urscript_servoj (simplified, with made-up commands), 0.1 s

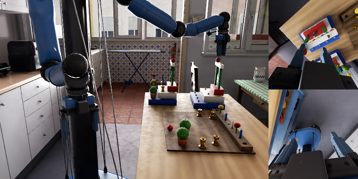R joints 0 8 101 0 -109 0, 479 -215 166, 0 0 -100, 0 -100 0, 94. L joints 71 55 54 1 -107 -66, 284 818 339, 2 2 -100, 9 -100 -2, 45. Torso joints 830. Base. Camera 1123 -431 495, -80 54 -27, 56 83 0
right: servoj([-0.0001, 0.1417, 1.7634, -0.0005, -1.9055, 0.0000])
right: rq_move(0)
left: servoj([1.2476, 0.9545, 0.9471, 0.0139, -1.8744, -1.1507])
left: rq_move(134)
set_torso([0.830])
set_base([0.000, 0.000, 0.0000])

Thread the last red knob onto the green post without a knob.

right: servoj([0.0003, 0.1405, 1.7657, 0.0000, -1.9059, -0.0003])
left: servoj([1.1808, 0.8568, 1.1147, 0.0170, -1.9154, -0.9249])
left: rq_move(129)
